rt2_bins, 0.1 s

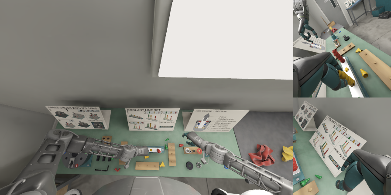R 189 -291 1025, -10 18 -98, 89 46 0, 19, tips 15 24 124, 15 70 125, 7 44 74, -10 40 66. L 102 24 934, 0 0 -100, 0 100 0, 7, tips 15 -33 124, 15 -67 126, 7 -44 69, -10 -41 62. Base. Head 0 69. Camera 216 0 1817, 36 0 -93, 0 -100 0

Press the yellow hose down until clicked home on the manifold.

0 128 128 128 128 128 128 205 128 128 128 128 128 128 128 128 128 128 128 128 128 128 128 128 128 128 228 128 130 128 128 126 128 128 128 128 128 128 128 128 128 128 128 128
